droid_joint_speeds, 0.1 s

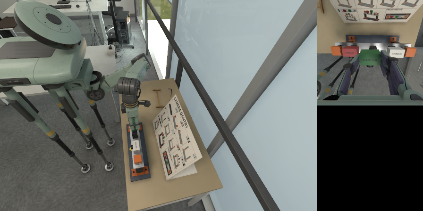R joints -6 119 65 101 56 107 -110, 471 -329 300, 0 2 -100, 7 -100 -2, 53. Torso joints 620. Base. Camera 510 -777 939, 12 64 -76, 99 -14 4

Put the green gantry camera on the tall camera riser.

[0.07, 0.00, 0.08, 0.00, 0.03, -0.06, -0.03, 0.64, 0.002, 0.000, 0.000, 0.00]
